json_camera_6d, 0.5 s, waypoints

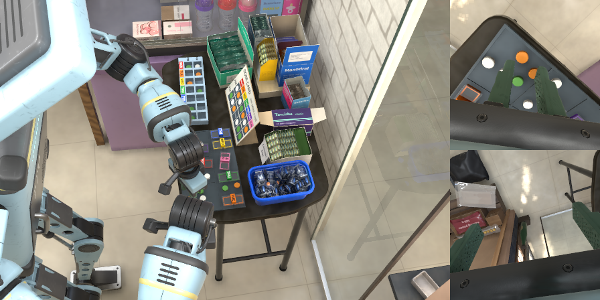R -67 232 1167, -2 52 85, -6 -85 52, 110. L -99 112 1473, -2 52 85, -61 -68 41, 26. Base. Camera 2066, 2 -52 -85
{"right": {"position": [-0.067, 0.232, 1.167], "rotation": [-0.998, 0.042, -0.052, -0.062, -0.851, 0.521], "gripper": 0.110}, "left": {"position": [-0.099, 0.112, 1.473], "rotation": [-0.792, 0.512, -0.332, -0.610, -0.681, 0.406], "gripper": 0.026}, "base": [0.000, 0.000, 0.000]}

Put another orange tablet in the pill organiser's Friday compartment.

{"right": {"position": [-0.067, 0.232, 1.167], "rotation": [-0.998, 0.041, -0.052, -0.062, -0.851, 0.521], "gripper": 0.110}, "left": {"position": [-0.100, 0.123, 1.481], "rotation": [-0.776, 0.530, -0.342, -0.630, -0.667, 0.397], "gripper": 0.026}, "base": [0.000, 0.000, 0.000]}
